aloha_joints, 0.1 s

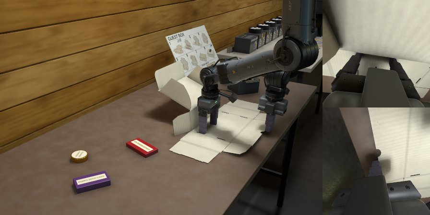R joints -1 15 -83 86 4 -71 -9, 84 25 23, 3 0 -100, 100 -3 3, 0. L joints -13 2 -23 82 9 -70 12, 296 120 15, 0 0 -100, -3 -100 0, 83. Torso joints 652. Base. Camera -185 1243 611, 49 -78 -39, -85 -53 1
[-0.222, 0.033, -0.407, 1.437, 0.165, -1.215, 0.215, 0.89, -0.025, 0.260, -1.455, 1.499, 0.076, -1.238, -0.150, 0.00, 0.652, 0.000, 0.000, 0.000]

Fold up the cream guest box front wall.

[-0.218, 0.029, -0.402, 1.407, 0.158, -1.194, 0.213, 0.89, -0.022, 0.286, -1.447, 1.565, 0.073, -1.255, -0.155, 0.00, 0.651, 0.000, 0.000, 0.000]
